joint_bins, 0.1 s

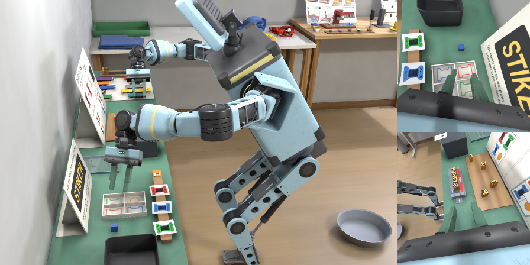R joints 98 70 -63 100 -57 74 -67, 495 -290 891, 0 71 -70, 100 0 0, 34. L joints 139 53 -116 96 -115 91 115, 585 445 882, 20 56 -80, 94 -33 1, 33. Torso joints 330. Base. Camera 529 1625 1672, -14 -88 -46, -99 15 2

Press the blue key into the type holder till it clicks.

128 128 128 128 128 128 128 79 124 128 129 112 130 125 124 77 128 128 128 128
